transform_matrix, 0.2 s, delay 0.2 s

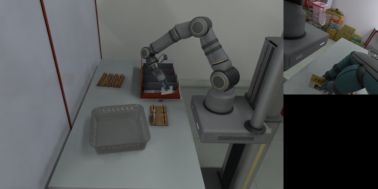R 310 -115 103, -44 1 -90, -11 99 6, 0, tips 12 33 105, 20 43 106, 5 45 105. Base. Camera 432 897 731, 1 -83 -55, -100 -2 0
matrix: -0.889 -0.108 -0.445 0.310 -0.124 0.992 0.007 -0.115 0.441 0.061 -0.896 0.103; gripper: 0.000; thumb: 0.012 0.033 0.105; index: 0.020 0.043 0.106; middle: 0.005 0.045 0.105
base: 0.000 0.000 0.000

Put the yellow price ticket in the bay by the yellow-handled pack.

matrix: -0.836 0.359 -0.415 0.286 0.293 0.932 0.216 -0.139 0.464 0.059 -0.884 0.105; thumb: 0.012 0.041 0.102; index: 0.019 0.042 0.104; middle: 0.005 0.042 0.104
